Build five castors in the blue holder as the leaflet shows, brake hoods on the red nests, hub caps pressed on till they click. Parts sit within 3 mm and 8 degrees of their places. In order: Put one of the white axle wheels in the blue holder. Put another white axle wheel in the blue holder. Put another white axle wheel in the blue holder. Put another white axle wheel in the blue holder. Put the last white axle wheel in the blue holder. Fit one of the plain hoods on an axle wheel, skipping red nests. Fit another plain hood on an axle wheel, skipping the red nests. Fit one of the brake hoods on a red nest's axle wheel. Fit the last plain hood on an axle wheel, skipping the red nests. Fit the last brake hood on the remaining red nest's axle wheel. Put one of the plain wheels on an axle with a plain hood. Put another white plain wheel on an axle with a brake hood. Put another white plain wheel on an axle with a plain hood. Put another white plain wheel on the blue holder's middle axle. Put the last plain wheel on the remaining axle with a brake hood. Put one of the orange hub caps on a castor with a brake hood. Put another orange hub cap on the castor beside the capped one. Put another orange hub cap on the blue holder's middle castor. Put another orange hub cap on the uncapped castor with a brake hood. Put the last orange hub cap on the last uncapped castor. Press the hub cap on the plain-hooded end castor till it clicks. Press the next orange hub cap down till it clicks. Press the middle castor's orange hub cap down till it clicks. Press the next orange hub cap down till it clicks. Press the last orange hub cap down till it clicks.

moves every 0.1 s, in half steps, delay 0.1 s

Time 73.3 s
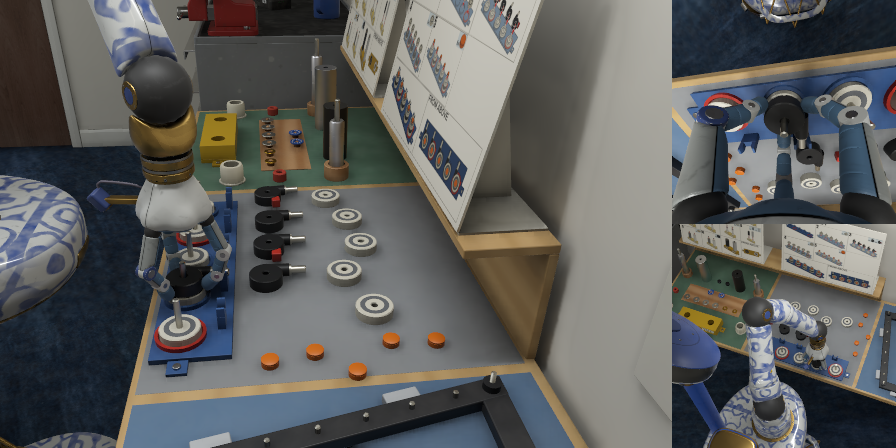C529 R452609413500600500552500585044t500471646i526516646m473515646e412483445

Rt500497500i502501500m498501500
Rt500495500i505502500m496503500
Ri504502500
Rt500497500i503501500
hold
hold
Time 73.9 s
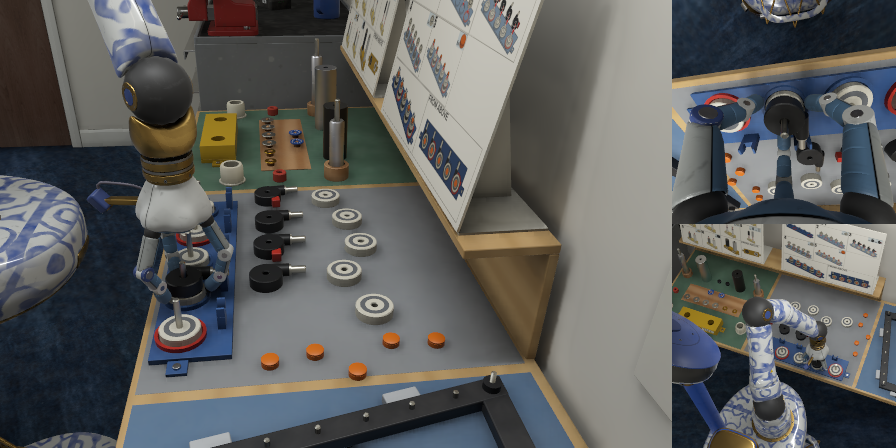C529 R452609413500600500552500585055t500465646i531518646m469518646e412483445

hold
R500490500
R500474500
R511466502
R529470504
R552480506
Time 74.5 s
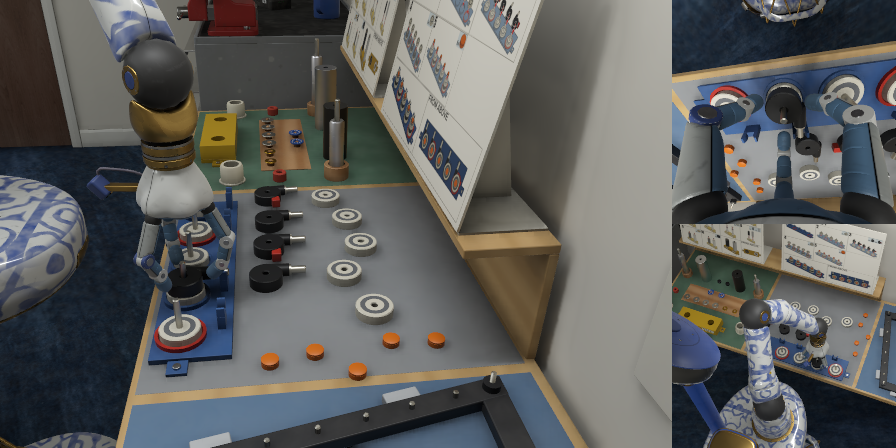C529 R455603413500600500552500585055t500465646i531518646m469518646e409482446

R572486507
R574492510500498500500
R558498511
R542506520502498499500
R538518535502496499500
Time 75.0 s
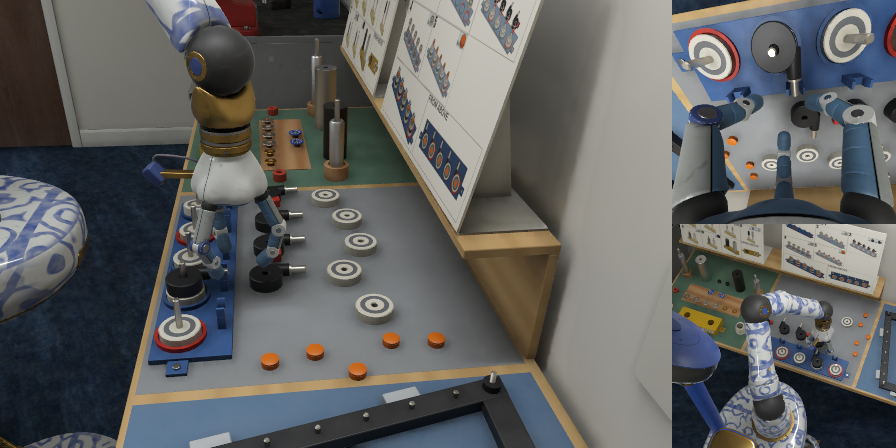C529 R471602417499600500551501586055t500465646i531518646m469518646e417489450

R537524540
R531520535
R520512523
hold
hold
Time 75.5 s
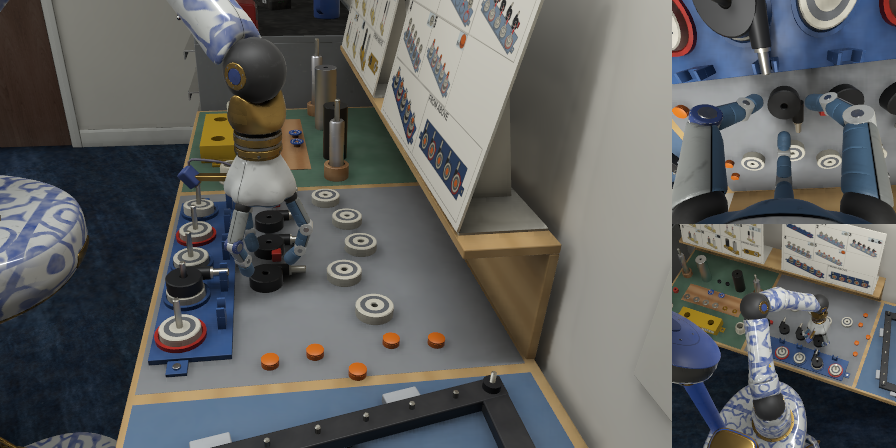C529 R477606424499600500550500587055t500465646i531518646m469518646e421494454

hold
R500500500
R500502500
R500510500
R499518498
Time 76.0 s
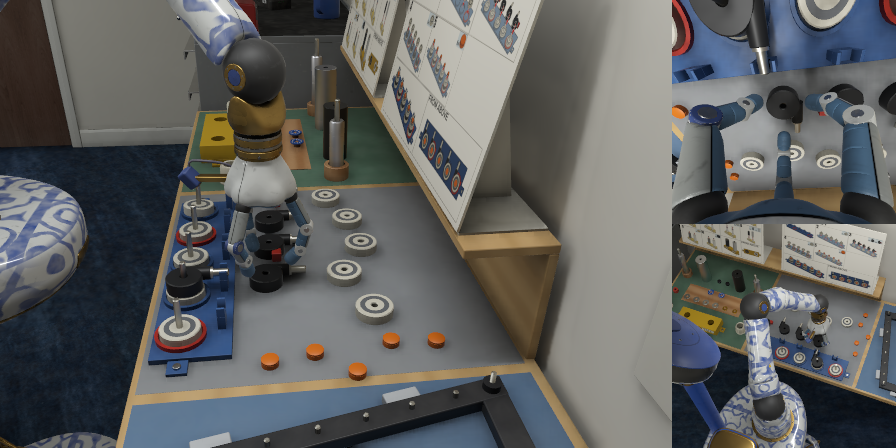C529 R477607424500600500550500587055t500465646i531518646m469518646e421494454

R502526499e513508494
R502528499
R500526500
R500520500
R499512498
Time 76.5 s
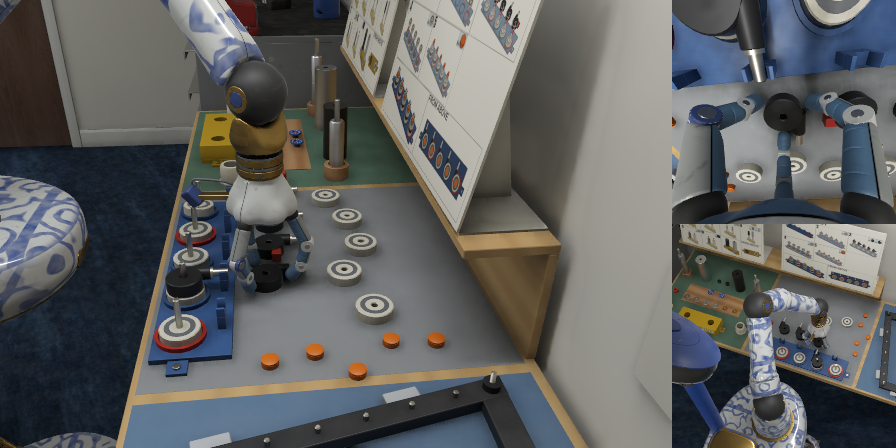C529 R477614424499600500550500587055t500465646i531518646m469518646e425497454

hold
hold
hold
Rt500504500i496498500m504498500
hold
Rt500504500m504498500
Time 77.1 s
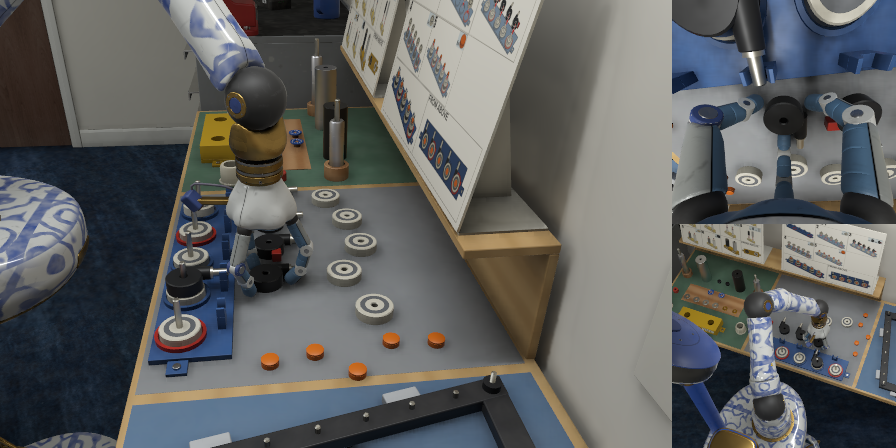C529 R477614424500600500550500587049t500468646i528516646m471517646e425497454

Rt500504500i497498500m504498500
Rt500504500i497498500m504497500
Rt500504500i497498500m504497500
Rt500501500i499500500m501499500
Rt500507497i492495497m509495496
Rt500513495i484491493m517490492
Rt500517493i480488490m521488489
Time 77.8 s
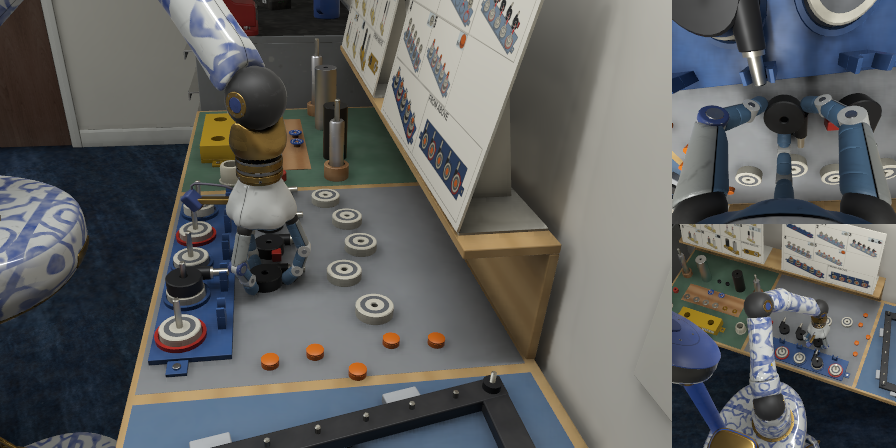C529 R477614424500600500550500587042t500472646i525515646m475515646e425497454

R500490500i480489491m519488491
R498474501t500515494
R486452505
R468434510
R446428517
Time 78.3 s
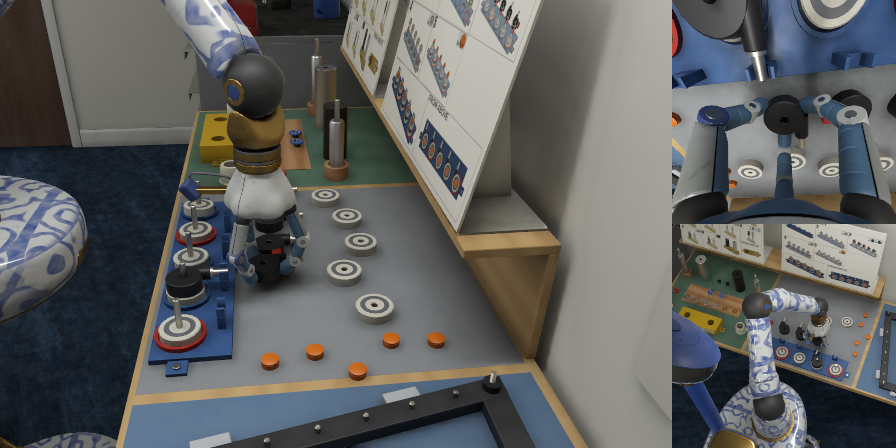C529 R475607424500600500550500587040t500472646i525514646m476515646e418491454

R426436523500500500500
R415456528500498500500
R415480531
R425498529
R446506520
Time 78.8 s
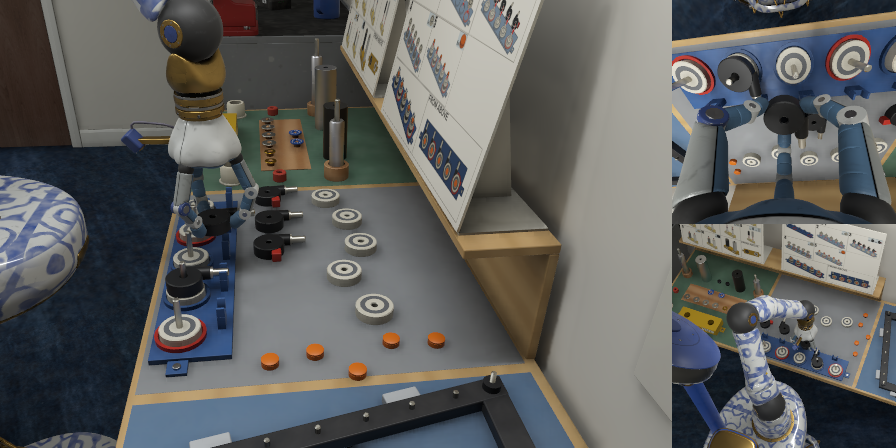C529 R455595431501600500549499587040t500472646i525514646m476515646e396478451

R470508509e483490492
R486504505
hold
hold
hold
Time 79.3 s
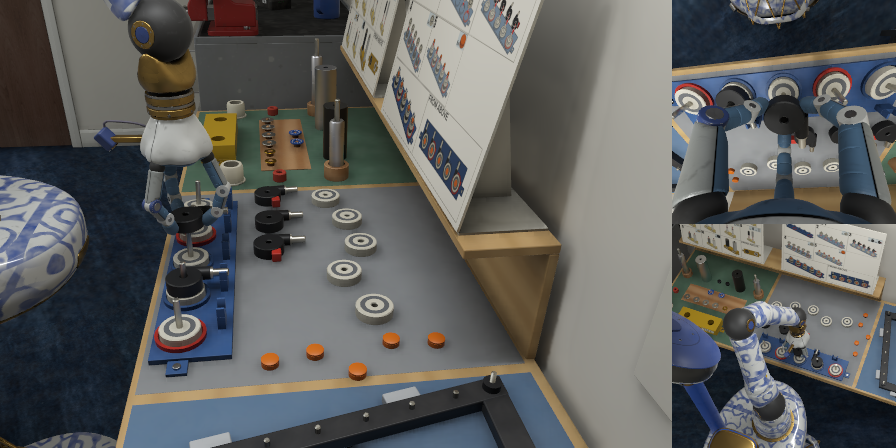C529 R449596433500600500549500587040t500472646i525514646m476515646e394477449

R501506497500502500500
R501514497500504500500
R499520498
R500526500
R500534500
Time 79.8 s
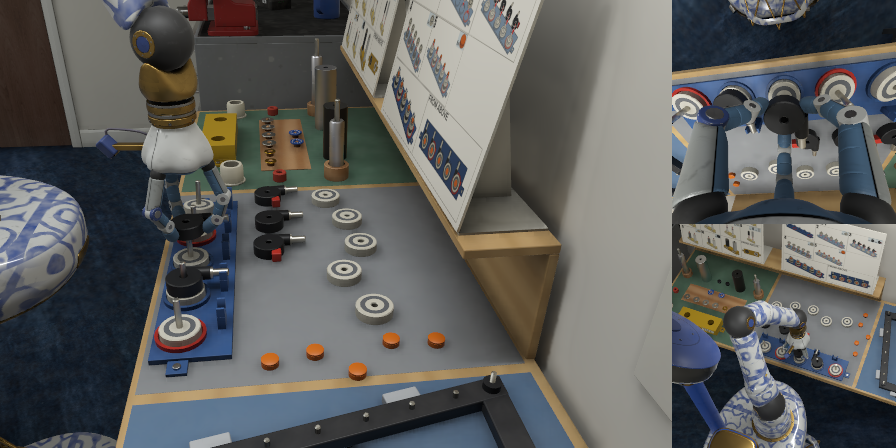C529 R449602432500600500551500586040t500472646i525514646m476515646e397479451

R500542500
R500536500i480490491m518487492
R499528498
R499514498
hold
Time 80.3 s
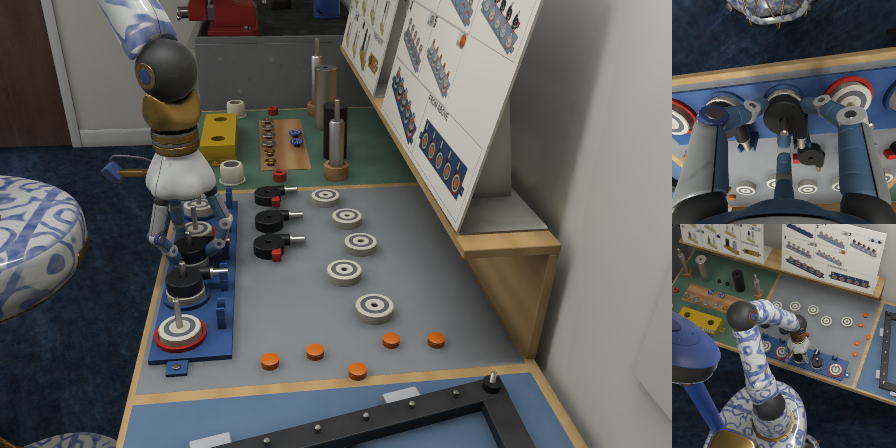C529 R449609432500600500551500586040t500472646i524514645m475514646e404482454

hold
Rt500511496i486492494m514491494
Rt500504499i495497499m505497499
Rt500499500i501500500m499500500
Rt500499500i501501500m499500500
Rt500498500i501501500m499501500
Rt500498500i502501500m498501500
Rt500494500i505503500m495503500
Rt500490500i509505500m491505500
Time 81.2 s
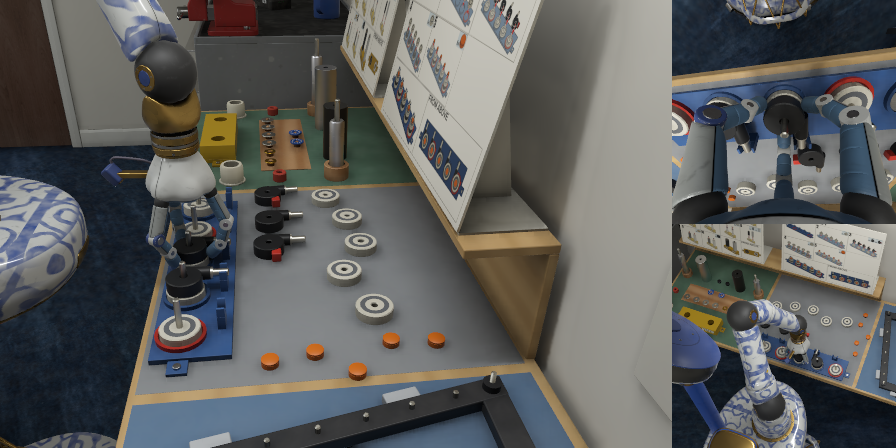C529 R449609432500600500551500586046t500469646i527516646m473516646e404483454

Rm493504500
hold
Rm498501500
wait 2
Ri500500501
R500496500
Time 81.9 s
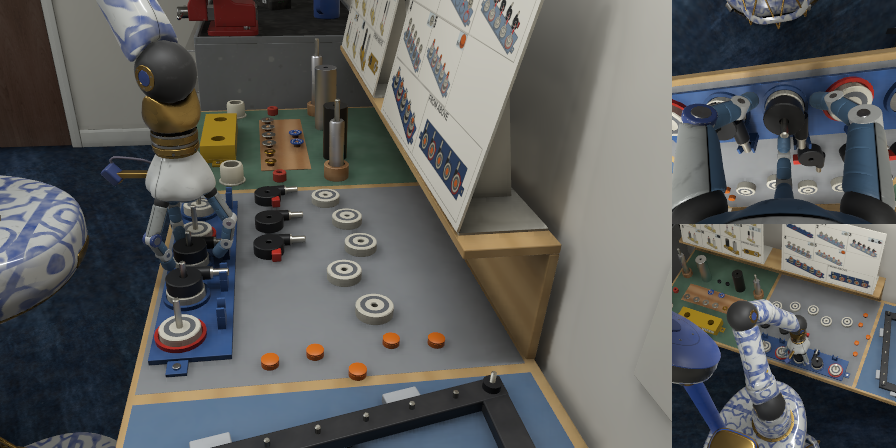C529 R449609432500600500551500586065t500460646i535521646m465520646e404482453

R500482500
R499468503
R494462516500498500500
R488464535500496500500
R482466563498492501500
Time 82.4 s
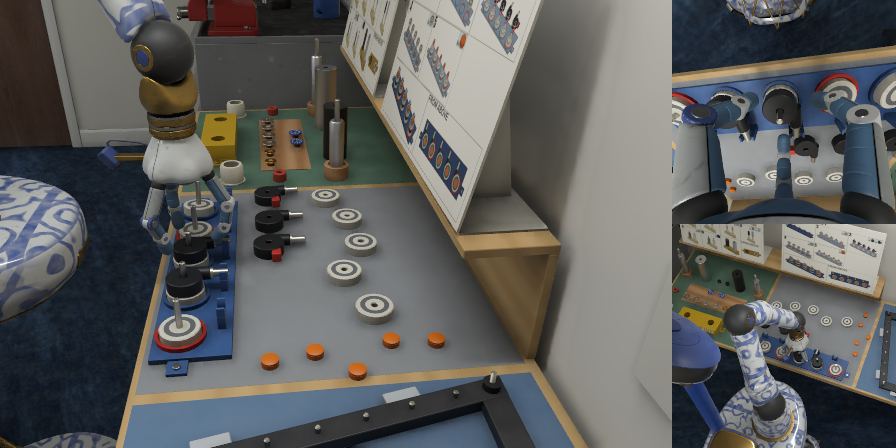C529 R448601436500600500550499587065t500460646i535521647m465520646e396479452

R479470587498490501500e445488508
R485482602500492500500
R490492606
R496498604501494502500
R499500595501490502500
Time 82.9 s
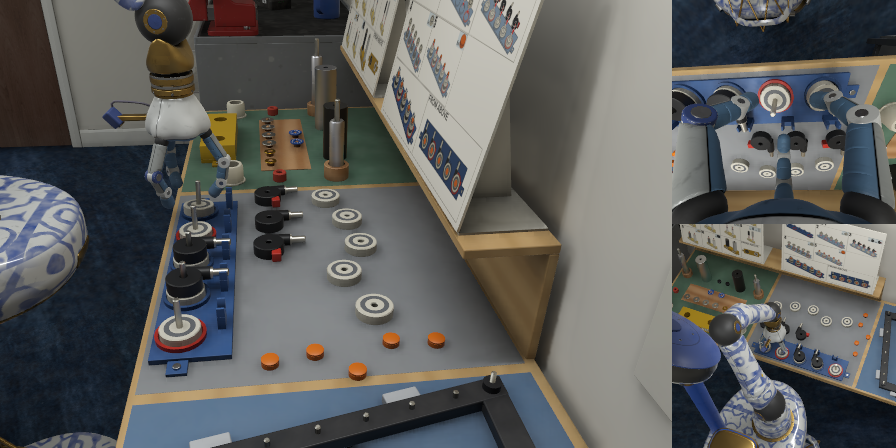C529 R444597461500600499544501590065t500460646i535521647m465520646e384479459

R503502573502490499500
R504502545502494499500
R502500521
hold
R500500500
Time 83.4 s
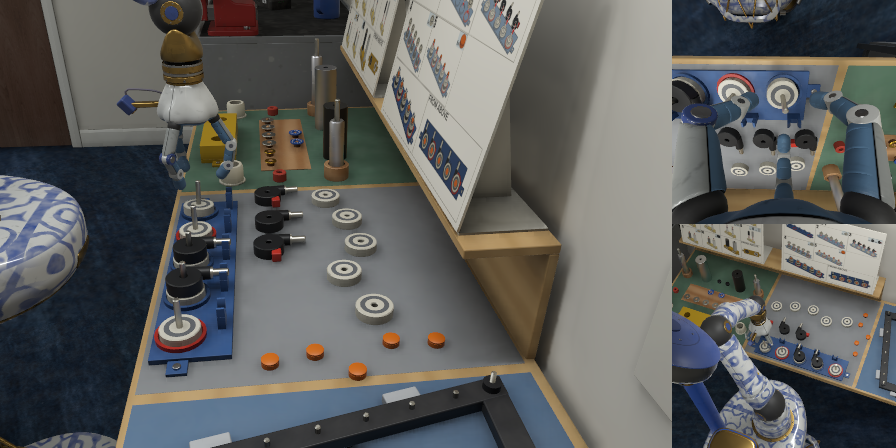C529 R444597472500600499539501592065t500460646i535521647m465520646e383482464

R500500500
R500502500
R500512500
R501524497
R501534497
R501540497
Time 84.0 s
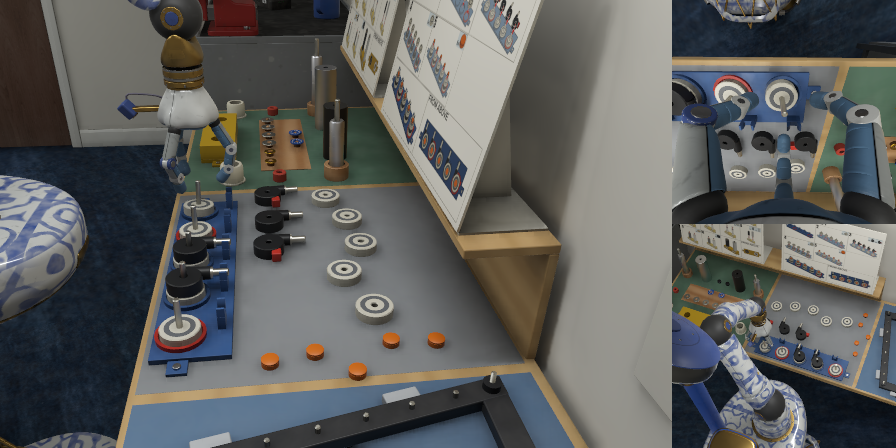C529 R444601472500600499540500592065t500459646i535521647m465520646e385484467

R499538498
R499536498
R499528498
R500522500
R500512500
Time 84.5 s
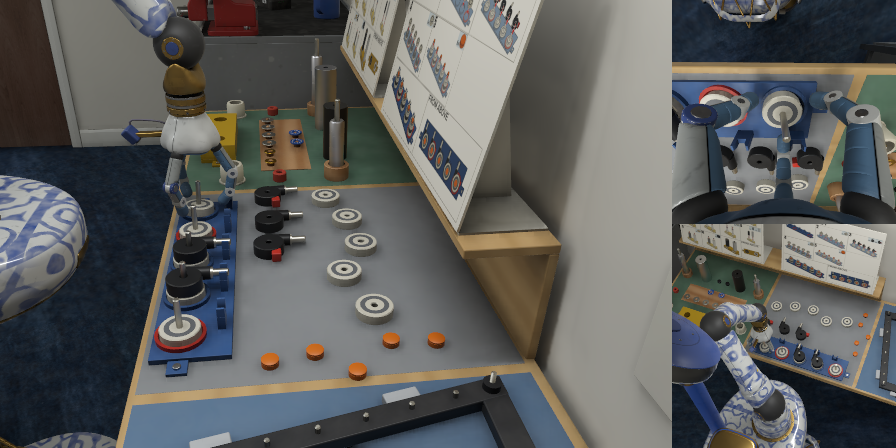C529 R444610472500600499540501592065t500459646i535521647m464520646e389488470

hold
Rm501502501
hold
Rt500502501i497498500m503500500
Rt500504501i496497500m506498500
Ri496497500
Rt500505500i495497500m506498500
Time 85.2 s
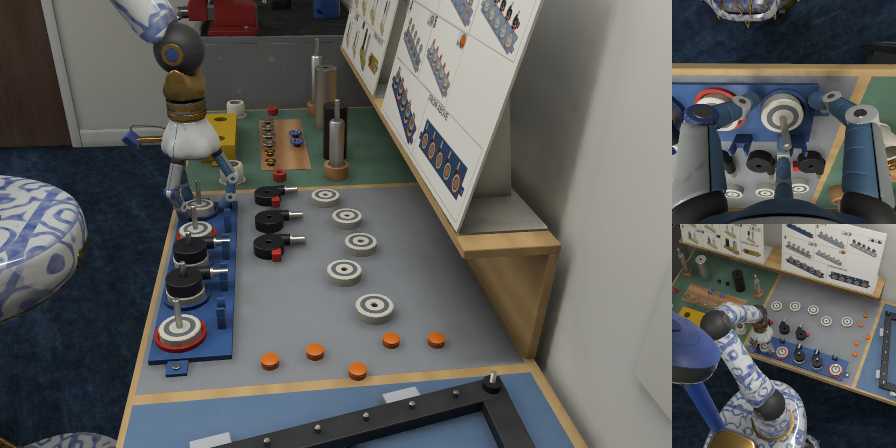C529 R444611472500600500540500592060t500462647i533519647m466518647e390488470

Rt500506500i495497500m506498500
Rt500506500i495497500m506498500
Rt500506500i495497500m506498500
Rt500506500i495497500m506498500
Rt500501499i495497499m502500499
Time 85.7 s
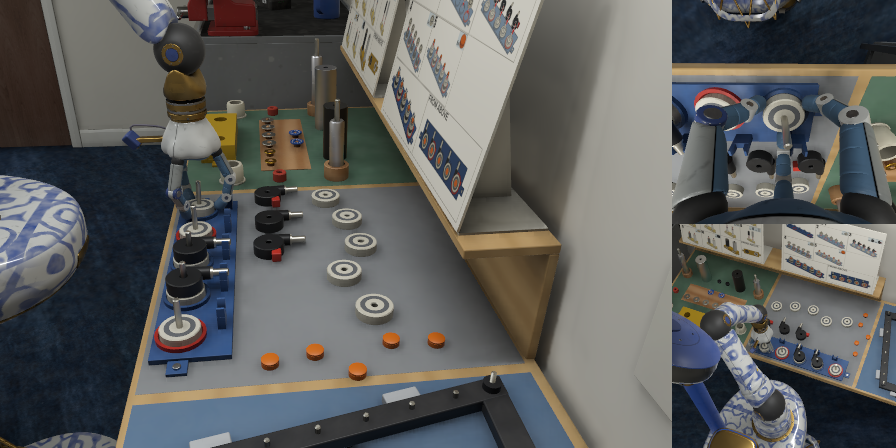C529 R444611472500600500540500592047t500469647i527516647m471516648e390488470

Rt500504498i495497498m507497497
Rt500507497i492495497m511495496
hold
Rt500506499
Rt500505499m511496497
